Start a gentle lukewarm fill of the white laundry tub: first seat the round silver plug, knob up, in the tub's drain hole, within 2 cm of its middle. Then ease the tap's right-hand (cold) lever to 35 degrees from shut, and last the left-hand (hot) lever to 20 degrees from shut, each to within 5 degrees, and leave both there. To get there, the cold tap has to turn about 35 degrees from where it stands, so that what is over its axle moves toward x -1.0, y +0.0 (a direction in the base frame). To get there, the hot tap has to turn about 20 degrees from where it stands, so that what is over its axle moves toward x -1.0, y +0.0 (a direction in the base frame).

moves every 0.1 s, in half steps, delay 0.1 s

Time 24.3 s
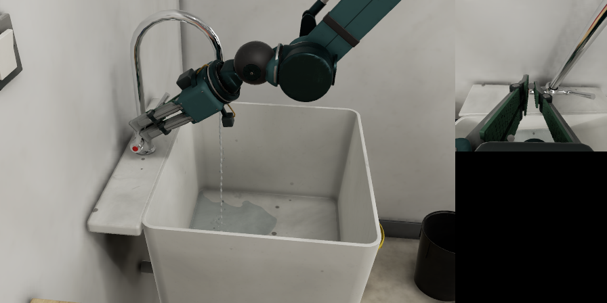C534 R454649499422559522519489598013e618496458

hold
hold
R504498499
R521488495
R540476487500502498508
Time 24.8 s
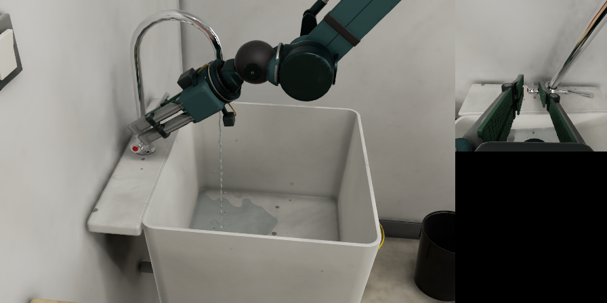C534 R455649499422559522519489597038e619496458

R558466475497502494500
R567462465493504489525
R569466455486506482500
R561474448483508476532
R555480449483508476500
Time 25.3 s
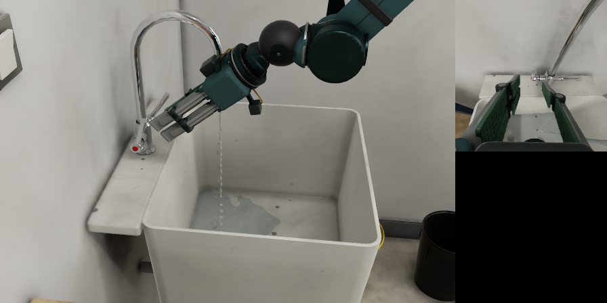C534 R471641491428567521521492597063e635485453

R549482454485508478510
R535486468488506482500
R521492479491502489500
R510498489
hold
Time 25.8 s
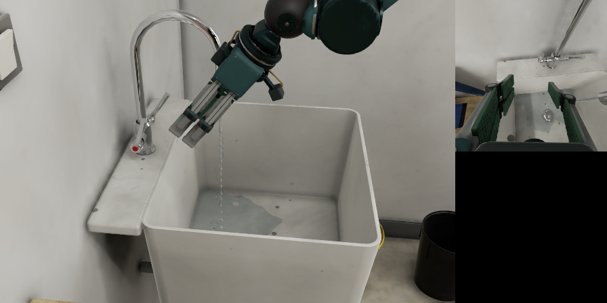C534 R482636480443580516527499596086e646479448

hold
hold
hold
hold
hold
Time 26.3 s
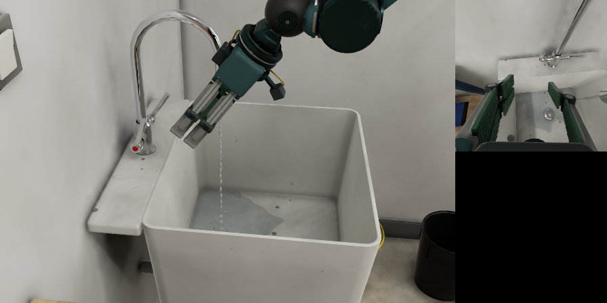C534 R483636480443581516526500596086e646479448

hold
hold
hold
hold
hold
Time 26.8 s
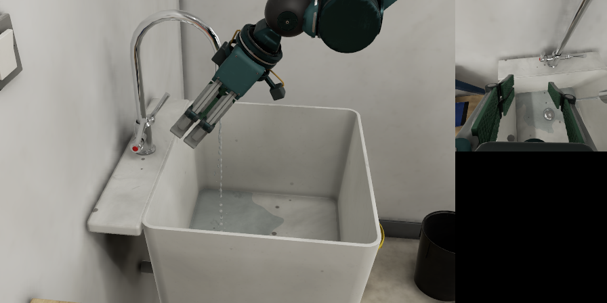C534 R483636480443581516526500596086e646479448

hold
hold
hold
hold
hold
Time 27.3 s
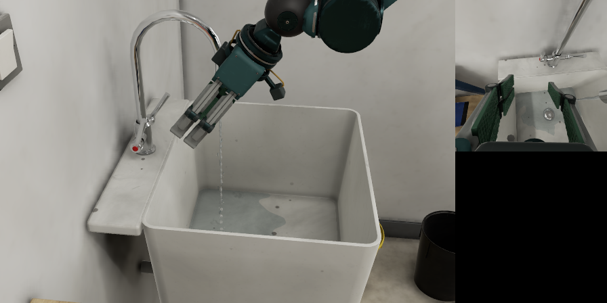C534 R483636480443581516526500596086e646479448

hold
hold
hold
hold
hold
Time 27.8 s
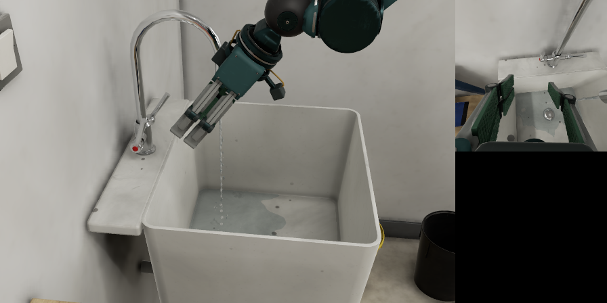C534 R483636480443581516526500596086e646479448

hold
hold
hold
hold
hold
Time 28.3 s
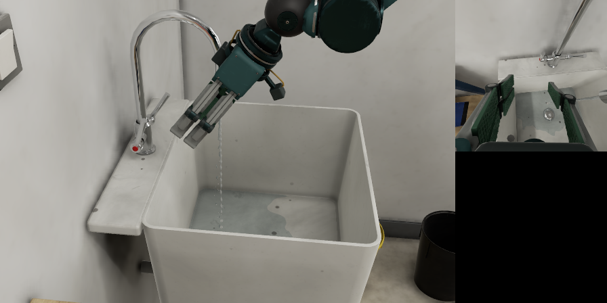C534 R483636480443581516526500596086e646479448

hold
hold
hold
hold
hold
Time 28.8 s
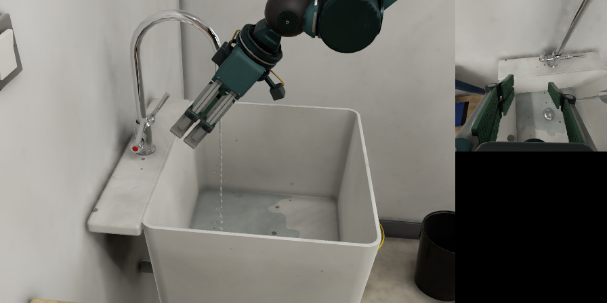C534 R483636480443581516526500596086e646479448

hold
hold
hold
hold
hold
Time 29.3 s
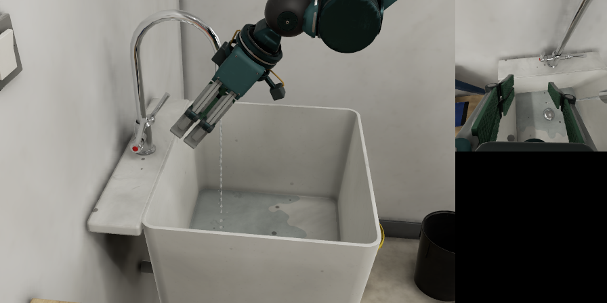C534 R483636480443581516526500596086e646479448

hold
hold
hold
hold
hold
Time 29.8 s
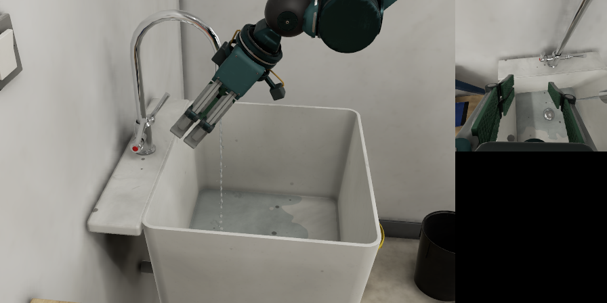C534 R483636480443581516526500596086e646479448

hold
hold
hold
hold
hold
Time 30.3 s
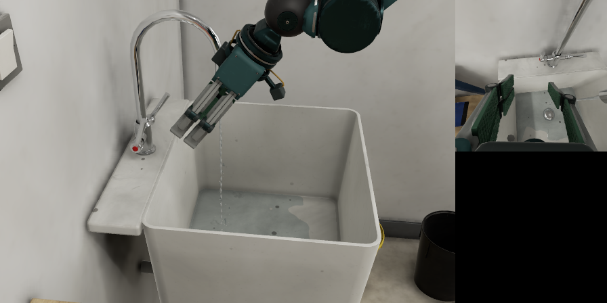C534 R483636480443581516526500596086e646479448

hold
hold
hold
hold
hold
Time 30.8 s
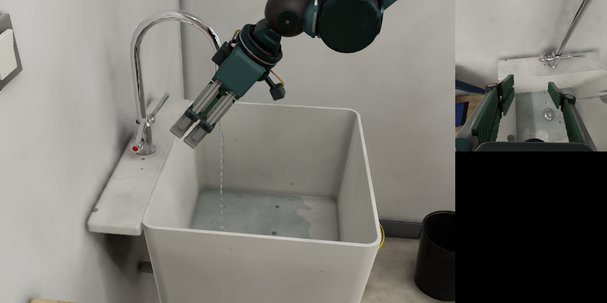C534 R483636480443581516526500596086e646479448

hold
hold
hold
hold
hold
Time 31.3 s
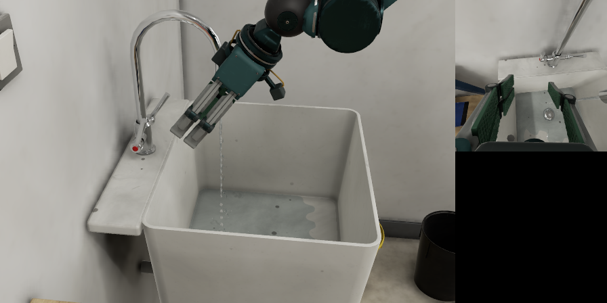C534 R483636480443581516526500596086e646479448

hold
hold
hold
hold
hold
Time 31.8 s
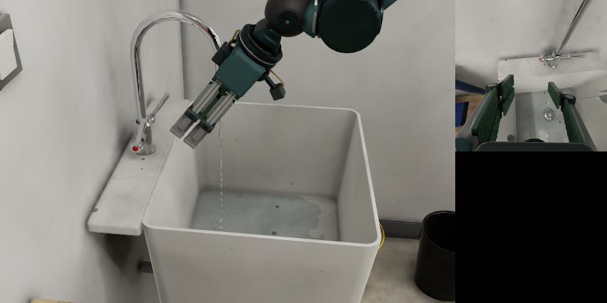C534 R483636480443581516526500596086e646479448

hold
hold
hold
hold
hold
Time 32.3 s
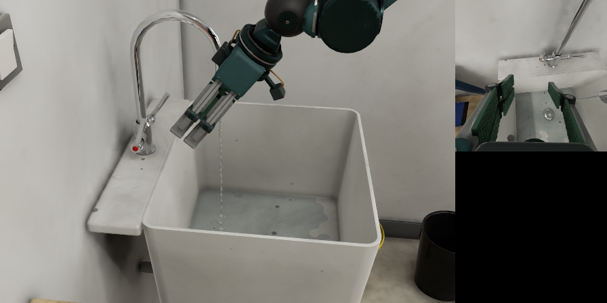C534 R483636480443581516526500596086e646479448

hold
hold
hold
hold
hold
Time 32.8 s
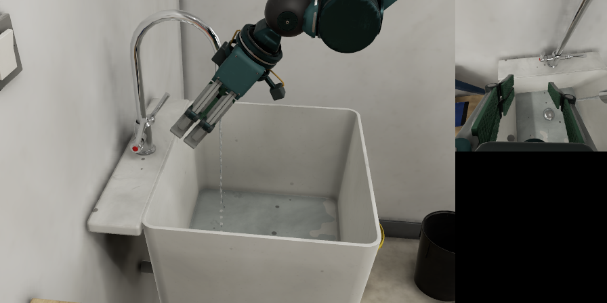C534 R483636480443581516526500596086e646479448

hold
hold
hold
hold
hold
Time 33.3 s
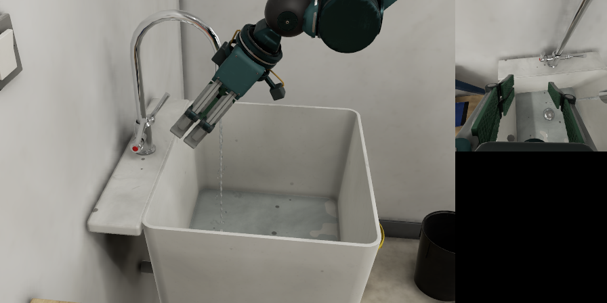C534 R483636480443581516526500596086e646479448

done
